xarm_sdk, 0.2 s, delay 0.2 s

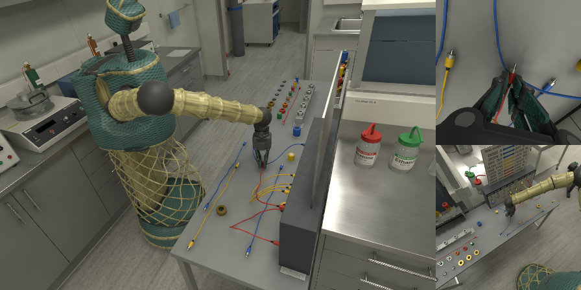R 746 -222 38, 2 -14 -99, 100 9 1, 11. Camera 915 -1163 875, -30 74 -60, 95 28 -12
arm.set_servo_cartesian([746.3, -222.5, 38.1, 179.7, 8.0, 94.9])
arm.set_gripper_position(86)

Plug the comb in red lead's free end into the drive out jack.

arm.set_servo_cartesian([744.0, -239.4, 123.8, 179.8, 7.3, 89.5])
arm.set_gripper_position(0)
